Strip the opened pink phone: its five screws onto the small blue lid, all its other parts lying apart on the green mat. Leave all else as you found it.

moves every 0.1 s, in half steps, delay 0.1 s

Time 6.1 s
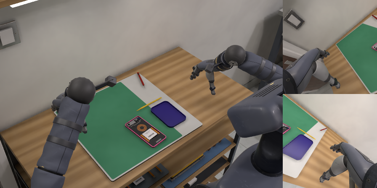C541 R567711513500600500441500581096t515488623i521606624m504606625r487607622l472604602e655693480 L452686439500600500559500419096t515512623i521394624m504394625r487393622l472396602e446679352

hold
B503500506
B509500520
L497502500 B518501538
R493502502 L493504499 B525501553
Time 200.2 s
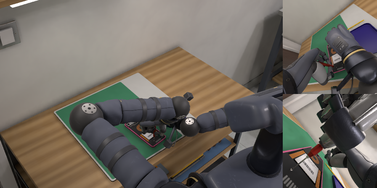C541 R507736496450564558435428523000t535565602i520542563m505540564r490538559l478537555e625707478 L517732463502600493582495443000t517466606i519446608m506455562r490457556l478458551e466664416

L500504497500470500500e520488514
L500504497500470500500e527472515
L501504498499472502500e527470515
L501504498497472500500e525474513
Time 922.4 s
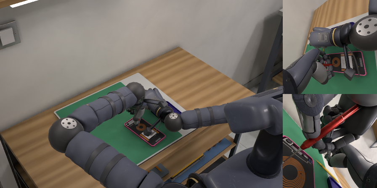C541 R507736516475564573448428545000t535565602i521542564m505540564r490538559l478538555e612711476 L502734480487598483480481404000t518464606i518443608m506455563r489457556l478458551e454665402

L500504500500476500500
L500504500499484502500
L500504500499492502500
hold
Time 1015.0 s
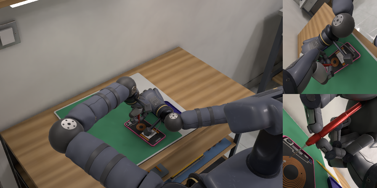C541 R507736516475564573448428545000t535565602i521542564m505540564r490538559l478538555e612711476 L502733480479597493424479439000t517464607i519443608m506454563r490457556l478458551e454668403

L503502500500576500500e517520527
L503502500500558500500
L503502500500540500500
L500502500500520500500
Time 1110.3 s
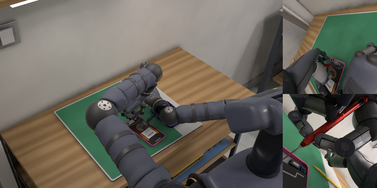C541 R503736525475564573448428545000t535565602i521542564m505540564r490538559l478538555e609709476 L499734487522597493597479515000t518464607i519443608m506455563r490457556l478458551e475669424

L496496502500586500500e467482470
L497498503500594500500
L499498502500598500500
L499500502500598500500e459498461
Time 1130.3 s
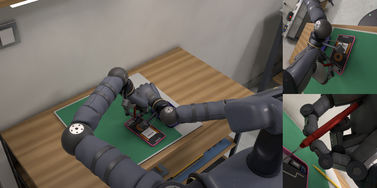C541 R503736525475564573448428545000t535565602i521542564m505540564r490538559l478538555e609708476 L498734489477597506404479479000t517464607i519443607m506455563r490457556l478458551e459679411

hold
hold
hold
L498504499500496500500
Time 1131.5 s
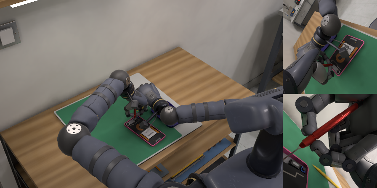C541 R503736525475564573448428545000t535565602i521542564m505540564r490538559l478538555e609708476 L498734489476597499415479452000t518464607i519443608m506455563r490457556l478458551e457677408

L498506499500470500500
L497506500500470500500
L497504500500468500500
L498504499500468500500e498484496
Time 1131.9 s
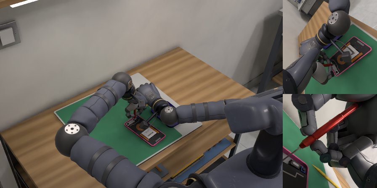C541 R503736524475564573448428545000t535565602i521542564m505540564r490538559l478538555e609708476 L498734489477597494428479434000t518464607i519443608m506455563r490457556l478458551e456675407

L498506499500470500500
L498506499500470500500
L498504499500470500500
L498504499499470502500
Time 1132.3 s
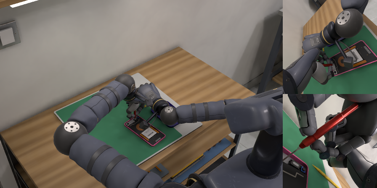C541 R503736524475564573448428545000t535565602i521542564m505540564r490538559l478538555e609709476 L498734488480597489444480419000t518464607i519443608m506455563r490457556l478458551e456673406

L498506499499470502500
L498506499500470500500
L498504499500468500500
L498504499500468500500e505486504
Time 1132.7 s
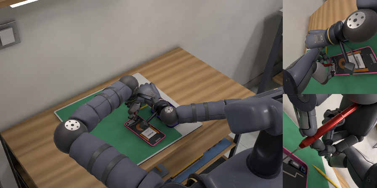C541 R503736525475564573448428545000t535565602i521542564m505540564r490538559l478538555e609709476 L498734488483597485464480409000t518464607i519443608m506455563r490457556l478458551e456671406

L500506500499472502500
L500506500499478502500
L498504499500484500500
L498504499500490500500
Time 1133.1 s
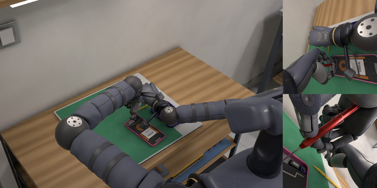C541 R503736524475564573448428545000t535565602i521542564m505540564r490538559l478538555e609708476 L498734488485597482482479404000t518464607i519444608m506455563r490457556l478458551e457669407

hold
hold
hold
hold
hold
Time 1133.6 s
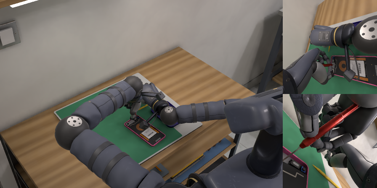C541 R503736525475564573448428545000t535565602i521542564m505540564r490538559l478538555e609708476 L498734488486597481485479403000t518464607i519443608m506455563r490457556l478458551e457668407

hold
L500506500500496500500
L500506500500492500500
L498504499497486500500
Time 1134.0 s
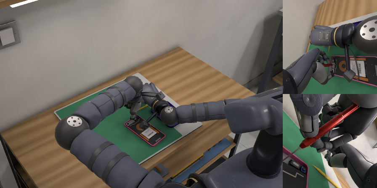C541 R503736525475564573448428545000t535565602i521542564m505540564r490538559l478538555e609708476 L498734488486597482486480403000t518464607i519444608m506455563r490457556l478458551e457668407

L498504499497480500500
L501506498500476500500
L500504497500472500500
L500504497499470502500
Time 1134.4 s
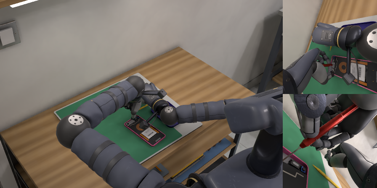C541 R503736525475564573448428545000t535565602i521542564m505540564r490538559l478538555e609708476 L498734488489597479500479402000t517464607i519443608m506455563r490457556l478458551e458668408

L500506500499468502500e513490513
L501506498500470500500
L500504497500470500500
L500504497499470502500
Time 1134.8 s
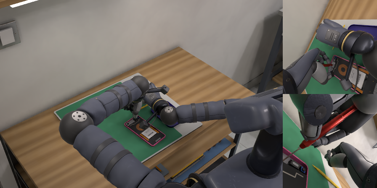C541 R503736525475564573448428545000t535565602i521542564m505540564r490538559l478538555e609708476 L498734488494597478522479405000t517464607i519443608m506455563r490457556l478458551e460666410

L500506500499470502500
L501506498500468500500
L500504497498468499500
L500504497498470499500
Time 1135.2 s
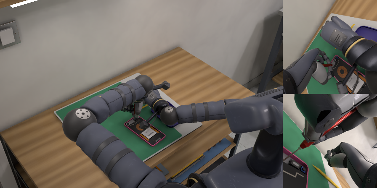C541 R503736524475564573448428545000t535565602i521542564m505540564r490538559l478538555e609708476 L498734487499597477543480412000t517464607i519443608m506455563r490457556l478458551e462666412

L501506498499470502500e514492511
L501506498499470502500
L501504498500470500500
L501506498498470499500
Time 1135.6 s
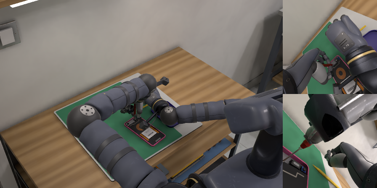C541 R503736524475564573448428545000t535565602i521542564m505540564r490538559l478538555e609709476 L498734487505597477562479424000t517464607i519443608m506455563r490457556l478458551e464665415

L501506498498470499500
L501504498499470502500
L501504498499468502500
L501506498500468500500
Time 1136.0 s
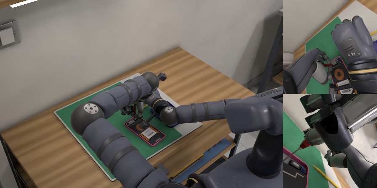C541 R503736524475564573448428545000t535565602i521542564m505540564r490538559l478538555e609708476 L498734487510597479577479440000t517464607i519443608m506455563r490457556l478458551e467665417

L501506498498470499500
L501504498498470499500e515498513
L501506498499470502500
L501506498499470502500
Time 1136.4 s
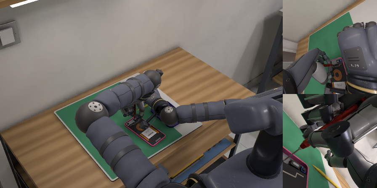C541 R503736524475564573448428545000t535565602i521542564m505540564r490538559l478538555e609709476 L499734487515597482589479459000t517464607i519443608m506455563r490457556l478458551e470665419

L501504498498470499500
L501504498498470499500
L501506498500470500500
L501506498500470500500
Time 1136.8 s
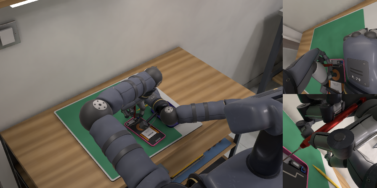C541 R503736525475564573448428545000t535565602i521542564m505540564r490538559l478538555e609709476 L499734487518597485596479480000t517464607i519444608m506455563r490457556l478458551e472666422

L501504498498468499500
L503506500498468499500
L503506500499470502500
L501504498499470502500e514504511
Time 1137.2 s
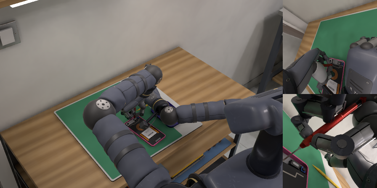C541 R503736525475564573448428545000t535565602i521542564m505540564r490538559l478538555e609709476 L499734487522597490598478503000t517464607i519443608m506455563r490457556l478458551e474667423

L501506498498470499500t501491495i500505498
L501506498498476499500
L501506498500484500500
hold
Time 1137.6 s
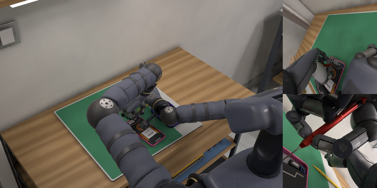C541 R503736525475564573448428545000t535565602i521542564m505540564r490538559l478538555e609708476 L500734487523597495595479523000t517464607i519443608m506455563r490457556l478458551e476668425

hold
hold
hold
L500500500
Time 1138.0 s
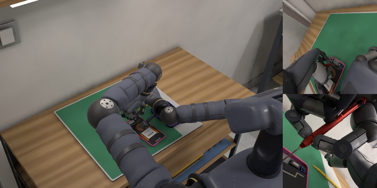C541 R503736525475564573448428545000t535565602i521542564m505540564r490538559l478538555e609708476 L500734487523597496594479526000t517464607i519443608m506455563r490457556l478458551e476668425

L500498500498502499500
L500496500498514499500
L498494499500530500500t501493496i500503499
L498494499500552500500e484480484
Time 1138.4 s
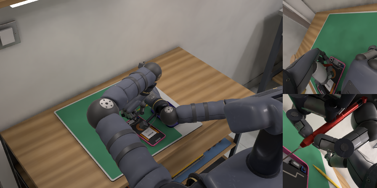C541 R503736525475564573448428545000t535565602i521542564m505540564r490538559l478538555e609708476 L500734487523597494595479522000t517464607i518443608m506455563r490457556l478458551e476668425

L497496500500570500500
L497496503500586500500
L497498503500594500500i501504498
L497498503500598500500t501492495e461492465
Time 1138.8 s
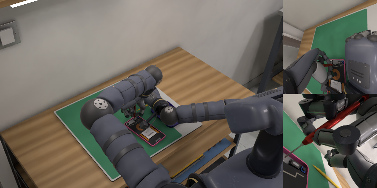C541 R503736525475564573448428545000t535565602i521542564m505540564r490538559l478538555e609709476 L499733487517597483594479473000t517464607i518443608m506455563r490457556l478458551e471665421

L500500503500598500500t501491495i501505498
L500500503500598500500
L500500503501598498500e462506461
L500500503501598498500
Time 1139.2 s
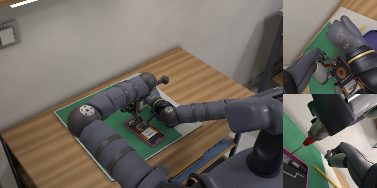C541 R503736525475564573448428545000t535565602i521542564m505540564r490538559l478538555e609708476 L498733487499597476543478412000t517464607i519443608m506455563r490457556l478458551e461665411

L502500501500598500500
L502500501500598500500
L502500501500598500500e484520484
L502500501500598500500
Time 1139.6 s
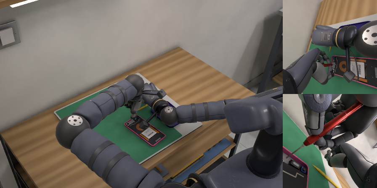C541 R503736525475564573448428545000t535565602i521542564m505540564r490538559l478538555e609708476 L498733488485597481482478404000t517464607i519443608m506455563r490457556l478458551e457669407

L502500501501598498500
L502500501500598500500
L504502501500598500500
L504502501500588500500e519520524
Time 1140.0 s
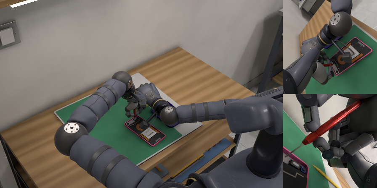C541 R503736525475564573448428545000t535565602i521542564m505540564r490538559l478538555e609708476 L498733489476597496422478441000t517464607i519443608m506455563r490457556l478458551e456675407

L503502500500574500500
L501500498500554500500
L501502498500536500500t501493496i500503498
hold
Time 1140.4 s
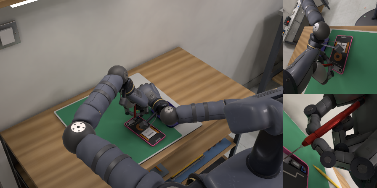C541 R503736525475564573448428545000t535565602i521542564m505540564r490538559l478538555e609709476 L499733489479597509402479494000t517464607i519443608m506455563r490457556l478458551e461679413

L500502500500500500500
L500502500500492500500i501504499
L500502500500490500500
L500500500500488500500
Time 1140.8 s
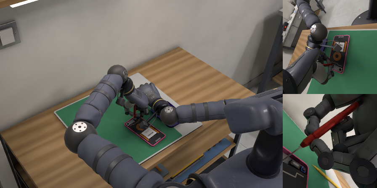C541 R503736525475564573448428545000t535565602i521542564m505540564r490538559l478538555e609709476 L499734489479597510402479496000t518464606i518443608m506455563r490457556l478458551e461680413

L500500500500488500500
L500502500500488500500
L500502500502486501500
L498502499502488501500
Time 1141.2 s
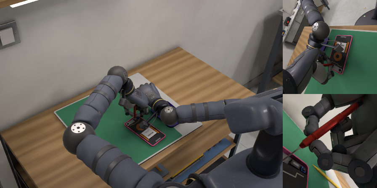C541 R503736525475564573448428545000t535565602i521542564m505540564r490538559l478538555e609709476 L499734489478597508403479487000t518464607i519443608m506455563r490457556l478458551e460680412

L498502499500490500500
hold
hold
L500502500t501492496i501505498
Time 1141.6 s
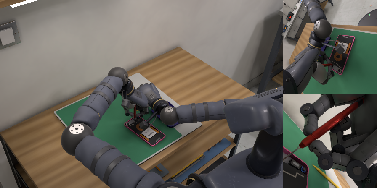C541 R503736525475564573448428545000t535565602i521542564m505540564r490538559l478538555e609709476 L498734489477597507404479480000t518464607i519443608m506455563r490457556l478458551e459679411

Lt501492495i501506497
hold
hold
hold
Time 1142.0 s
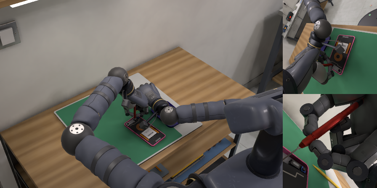C541 R503736525475564573448428545000t535565602i521542564m505540564r490538559l478538555e609709476 L498734489477597507404479480000t518464606i519443608m506455563r490457556l478458551e459679411

L500494500
L499484502500498500500e500486500
L495482503506490502500e494478492
L492488504511482506500e487486484
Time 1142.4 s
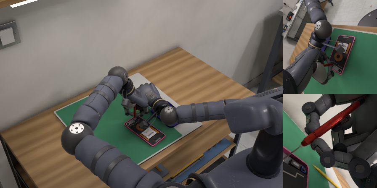C541 R503736525475564573448428545000t535565602i521542564m505540564r490538559l478538555e609708476 L498733489477597506404479479000t518464606i519443608m506455563r490457556l478458551e459678411

L490494502515476507500e482492478
L488498505516474508500e482488475
L488500505516474508500e487484481
L488500505516474508500e488484483
